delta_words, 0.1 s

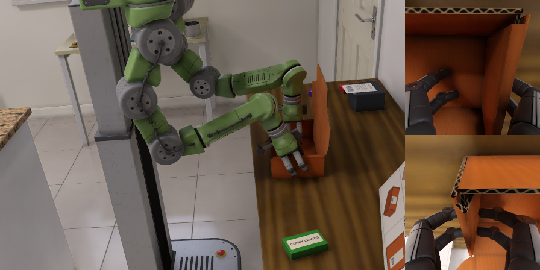R 225 819 1194, 44 89 -5, 7 2 100, 15, tips 19 -14 127, 18 17 126, -18 14 126, -18 -15 127. L 235 836 1402, 0 100 -3, 9 3 100, 70, tips 19 39 139, 18 -47 143, -18 -31 131, -18 40 140. Base. Camera 849, -5 49 87, 99 11 0

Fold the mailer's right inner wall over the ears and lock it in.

R right 1 up 15 away 3 tipnear 1 ccw 1 tipright 8 close 15t501503499i500498500m500499500r500504498 L left 4 down 15 away 2 tipaway 3 open 1t500498499i500498504m500500500r500497500 B500500500
